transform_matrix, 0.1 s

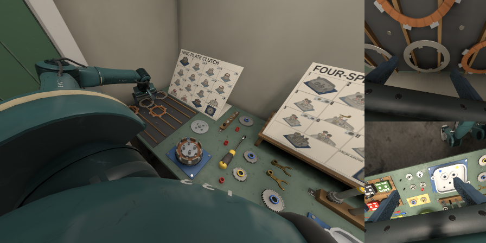R 190 -453 352, 0 0 -100, 0 100 0, 110. L 387 670 39, 13 40 -91, -95 32 0, 107. Base. Head 44 46. Camera 87 56 503, 50 48 -72, 69 -72 0
right matrix: -1.000 0.000 0.000 0.190 0.000 1.000 -0.001 -0.453 0.000 -0.001 -1.000 0.352; gripper: 0.110
left matrix: -0.293 -0.947 0.133 0.387 -0.859 0.322 0.398 0.670 -0.419 0.002 -0.908 0.039; gripper: 0.107
base: 0.000 0.000 0.000
head: 0.767 0.806

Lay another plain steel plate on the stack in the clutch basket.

right matrix: -1.000 0.000 0.000 0.191 0.000 1.000 -0.001 -0.453 0.000 -0.001 -1.000 0.352
left matrix: -0.294 -0.946 0.135 0.387 -0.859 0.324 0.397 0.670 -0.419 0.001 -0.908 0.022
